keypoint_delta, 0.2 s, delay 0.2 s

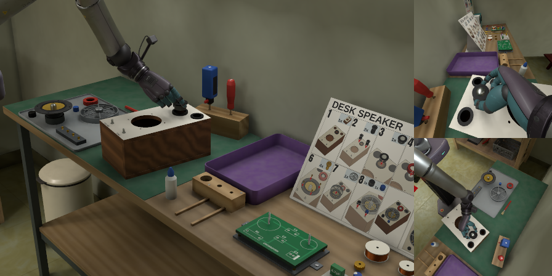R -82 651 1634, 57 75 33, 50 0 -87, 27, tips 15 18 124, 15 74 125, 6 45 62, -10 43 56, -22 41 51. Base. Camera 821, 0 43 90, 100 -1 0

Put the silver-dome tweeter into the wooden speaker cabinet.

R499505502507501487491501514t501510498i501491499m500500500r500500500l500500500 B500500500
